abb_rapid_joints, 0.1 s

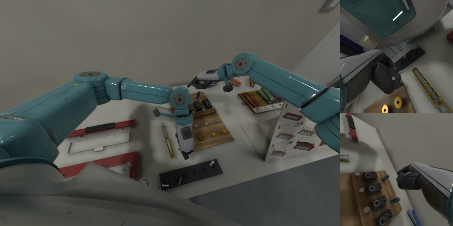R joints 90 16 -85 67 97 -49 -25, 600 24 147, 4 9 -99, 35 93 10, 0, tips 24 81 91, 21 110 123, 6 43 75. L joints 79 26 -89 108 104 -72 -68, 316 27 75, 0 0 -100, 80 60 0, 0, tips 17 -34 107, 19 -54 108, 7 -44 63. Torso joints 269. Base. Camera 153 24 534, 56 20 -80, 33 -94 0
T_ROB_R: MoveAbsJ [89.6,15.7,-84.7,66.8,97.2,-48.7,-25.3], vmax, fine, tool0;
T_ROB_R: g_MoveTo 0.0;
T_ROB_R: Set_thumb [24.0,81.0,91.2];
T_ROB_R: Set_index [20.8,109.5,122.7];
T_ROB_R: Set_middle [6.4,43.3,74.7];
T_ROB_L: MoveAbsJ [78.7,26.2,-88.7,107.7,104.2,-72.1,-67.7], vmax, fine, tool0;
T_ROB_L: g_MoveTo 0.0;
T_ROB_L: Set_thumb [17.4,-34.4,106.5];
T_ROB_L: Set_index [18.9,-54.3,108.3];
T_ROB_L: Set_middle [6.6,-44.4,63.4];
Set_torso [268.5];
Set_base [0.0,0.0,0.0];

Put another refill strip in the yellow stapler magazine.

T_ROB_R: Set_thumb [24.3,81.6,89.8];
T_ROB_R: Set_index [21.0,108.9,123.1];
T_ROB_R: Set_middle [6.4,43.2,74.7];
T_ROB_L: MoveAbsJ [78.6,31.3,-87.2,109.7,103.4,-69.2,-62.5], vmax, fine, tool0;
T_ROB_L: g_MoveTo 0.1;
T_ROB_L: Set_thumb [18.4,-39.4,104.5];
T_ROB_L: Set_index [20.1,-49.7,105.8];
T_ROB_L: Set_middle [6.6,-44.5,63.3];
Set_base [-0.1,0.0,0.0];
